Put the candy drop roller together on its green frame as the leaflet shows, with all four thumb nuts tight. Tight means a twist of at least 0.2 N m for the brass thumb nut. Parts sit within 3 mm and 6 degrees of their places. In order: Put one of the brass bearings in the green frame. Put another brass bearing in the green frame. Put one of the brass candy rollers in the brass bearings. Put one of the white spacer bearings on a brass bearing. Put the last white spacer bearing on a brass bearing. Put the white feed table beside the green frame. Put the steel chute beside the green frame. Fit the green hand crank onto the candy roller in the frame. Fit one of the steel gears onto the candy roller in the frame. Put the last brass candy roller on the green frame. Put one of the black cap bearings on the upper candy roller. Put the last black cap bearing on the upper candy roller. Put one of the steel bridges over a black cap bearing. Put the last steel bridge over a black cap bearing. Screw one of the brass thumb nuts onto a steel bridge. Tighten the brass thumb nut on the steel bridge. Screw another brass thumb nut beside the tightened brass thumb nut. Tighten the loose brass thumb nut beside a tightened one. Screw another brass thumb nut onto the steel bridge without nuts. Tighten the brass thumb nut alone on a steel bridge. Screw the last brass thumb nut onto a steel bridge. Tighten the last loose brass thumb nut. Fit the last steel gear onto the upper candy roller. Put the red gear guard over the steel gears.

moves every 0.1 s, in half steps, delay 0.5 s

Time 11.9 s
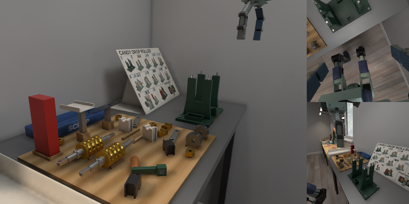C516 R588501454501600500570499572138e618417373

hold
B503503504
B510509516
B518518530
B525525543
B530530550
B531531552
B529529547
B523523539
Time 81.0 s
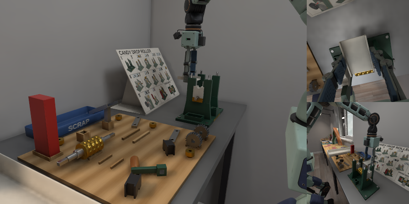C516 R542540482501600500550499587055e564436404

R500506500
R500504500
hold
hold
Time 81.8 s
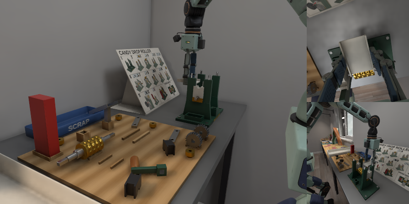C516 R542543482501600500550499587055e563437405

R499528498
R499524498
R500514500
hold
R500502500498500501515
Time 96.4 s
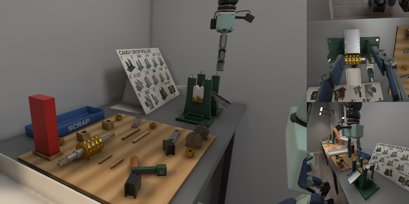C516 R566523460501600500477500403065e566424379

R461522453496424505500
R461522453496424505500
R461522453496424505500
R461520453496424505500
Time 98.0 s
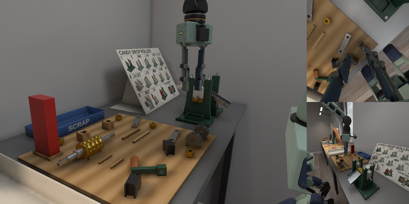C516 R532537419502599490586503550036e574419368

R461520453494424510500e476506497
R461520453495426512500
R462522455495426512500
R462522455495424512500
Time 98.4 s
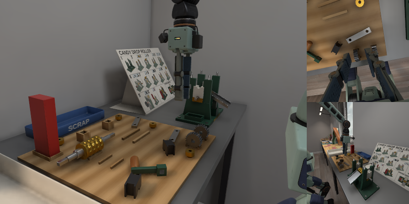C516 R523542409502599488545510589036e571419368

R461520453496424514500
R462520452494424515500
R463520454494426515500
R462522455494426515500
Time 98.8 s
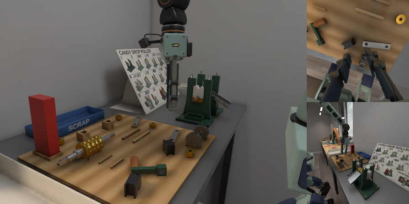C516 R514547399503599486488515598036e566421368

R461522453496426514500
R464522456496430514500
R465522457494434515500
R467522461493438513500
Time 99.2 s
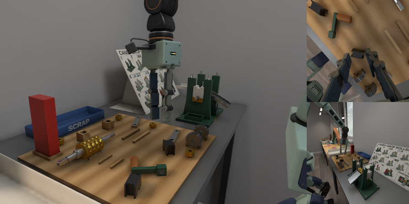C516 R506551389503599483435514575036e561423369

R474524464497446511500
R476524470497456511500
R486520478498470508500
R493518488497484504500e486508499
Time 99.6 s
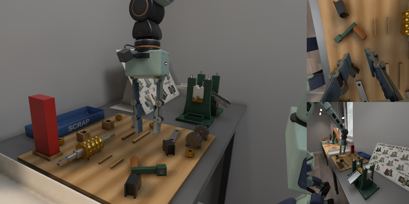C516 R498556379503598481405508529036e556426371

R499510494499494503500
R499502498
hold
hold
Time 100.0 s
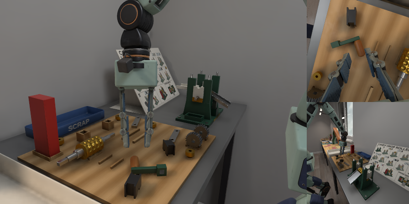C516 R492561371503598480400501491036e550429373

R500514500
R499526498501502497500
R500538496
R501542493500502500500
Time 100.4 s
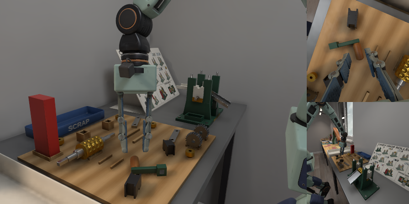C516 R491563370503598479401500486036e548430373

R502534495
R501520497
R501510497
hold
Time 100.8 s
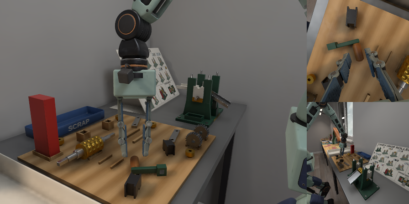C516 R491567370503598480401501487036e546432374

hold
hold
R500502500500500500490
R500502500500500500490
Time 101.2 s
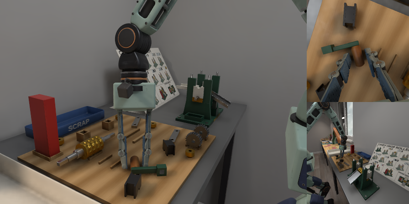C516 R491573369503598479401500488036e542435375

R500502500500500500490
R500502500499500498484
hold
R500502500500500500500
hold
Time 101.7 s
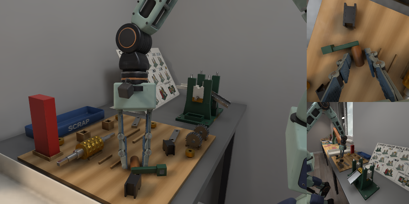C516 R491573369502598480401500488033e542435375

hold
R501496502
R499488503
R498476505
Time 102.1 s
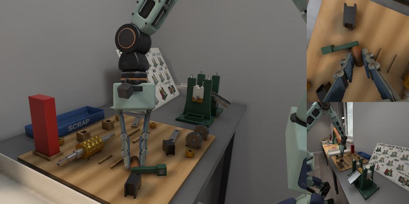C516 R491573369503598479401500488021e542435375

R498464508
R499464507
R500474504
R499486503
hold
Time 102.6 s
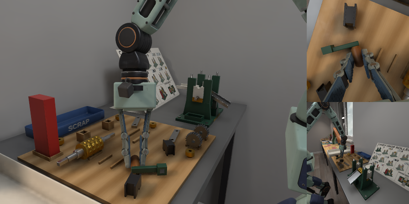C516 R491572369503598479401500488021e542434375

R500498500
hold
hold
R499486503
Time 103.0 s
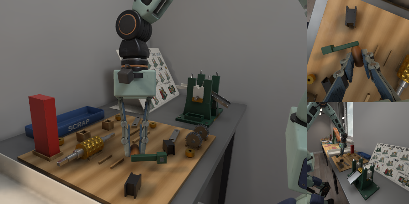C516 R491565371503598480401500488021e546431374

R498468505
R498442513
R498420517
R497400520
R498392522
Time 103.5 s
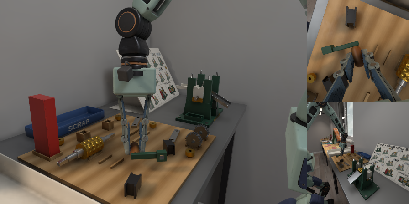C516 R491564371503598479401500488021e547431374

R497390524499502498500
R498394530
R504398541499502498500
R514406551500504500500
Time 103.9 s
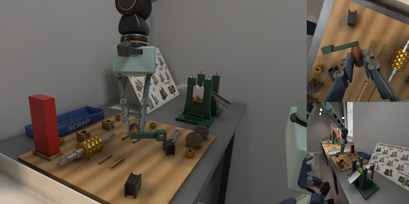C516 R491550374503598480401500488021e553427372

R526422568500508500500
R534438584500510500500
R543464595499512498500
R549484598499512498500
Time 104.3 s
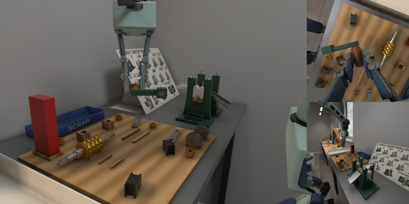C516 R490527380503598480401500489021e564422369

R552502599502512499500
R551510597502512499500
R553514596502514499500
R555516600502514499500
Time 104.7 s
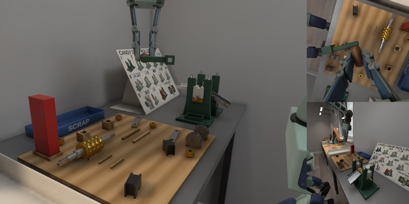C516 R497511396501598480400500496021e570420369

R554516598502512499500
R554514598502512499500e488514536
R553514596502514499500
R553516596502514499500
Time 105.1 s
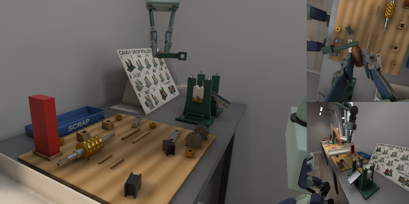C516 R508511417499598479400501505021e572421374

R554516598500514500500
R553514596501512502500
R553514596503512501500
R554516598502514499500
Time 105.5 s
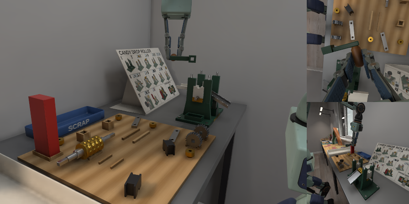C516 R520515438498598480401501515021e570423382

R554516598502514499500
R554516598500512500500
R553514596500512500500
R553516596502514499500
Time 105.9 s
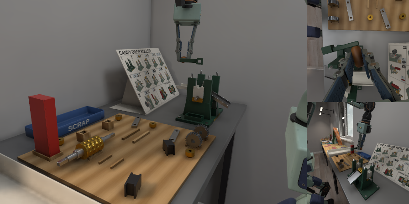C516 R532518460495598480403501525021e569428394

R551522593503514501500
R548528588501512502500
R544536581500510500500
R538546570502510499500
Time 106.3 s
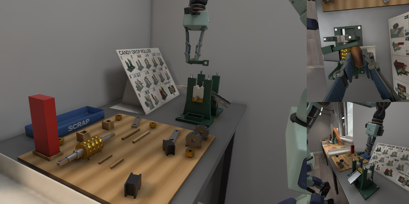C516 R544521481494598480406501534021e569438409

R531556556502508499500
R524562544500506500500
R515566531500504500500
R509564520501504502500
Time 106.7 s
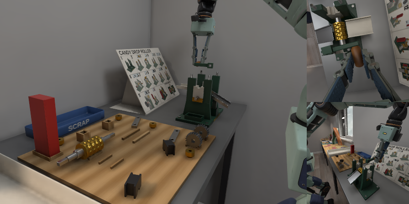C516 R555526501492598480410501543021e573454426

R506560511
R503556505502502499500
R501542502
R500526500
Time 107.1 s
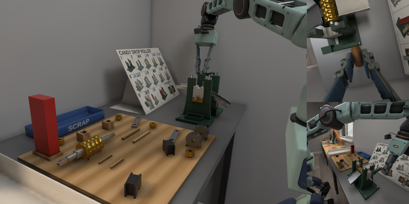C516 R561539512491598480412502548021e578473438

hold
hold
hold
R500500500
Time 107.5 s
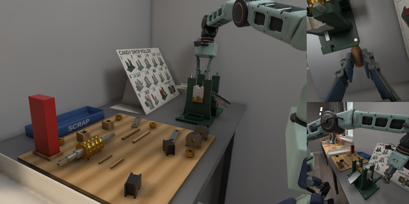C516 R562552514490598481413501550021e579479440

hold
R498500496499500503500
R497498495502502504500
R497496495503502505500e493470488
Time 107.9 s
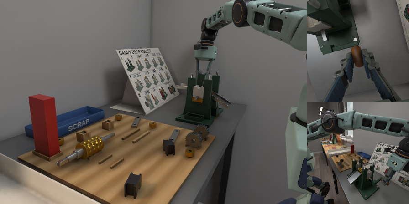C516 R563554514491598482413501550021e578479440

R496494493503500505500
R496498493502500504500
R497498490501502502500
R496498489501502502500
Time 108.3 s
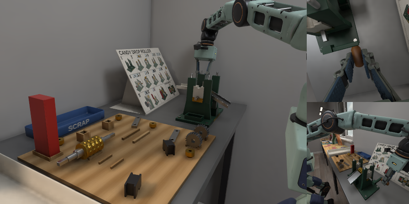C516 R562555514489598482413500550021e578479440

R493498488
R490498485
R487500480
R489500481
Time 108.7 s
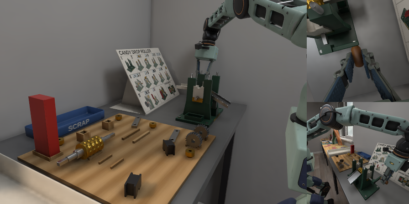C516 R561554513486598484414496550021e577473438

R491500484
R495500491
hold
hold
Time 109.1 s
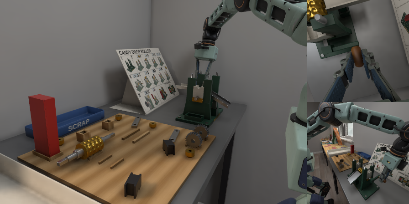C516 R560554509485598484414495551021e576468435

R500500500500500500509
hold
R500502500
R501510497
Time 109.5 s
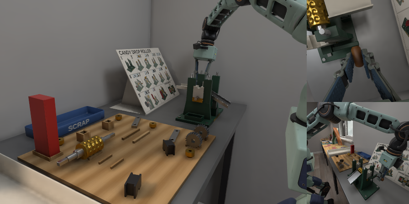C516 R558554507486598484414495551021e575464433

R501522497
R503532496
R506536494
R510538492
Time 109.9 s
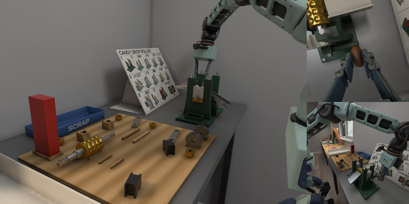C516 R558554507486598484414496551022e575464433

R513538491
R518540488
R524536485
R527526483
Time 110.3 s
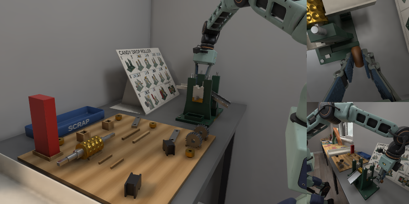C516 R558559506486598484414496551022e575465434

R527516483
R527510483
R530504484
R526500486
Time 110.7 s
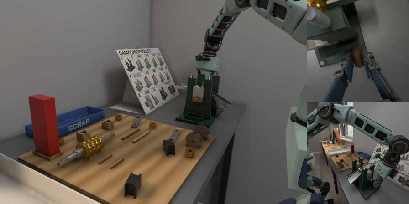C516 R562568503485598484414495551022e576465434

R521498488
R511498494
R504498498
hold
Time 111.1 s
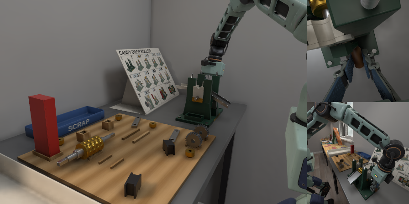C516 R568571500485598484414495551022e578463433

hold
R500500500500500500514
R500500500500500500510
hold
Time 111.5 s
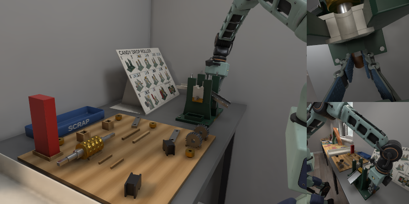C516 R571571498485598484414495551021e580460432

hold
R500492500
R500480500
R500456500500502500500
R500428500500504500500
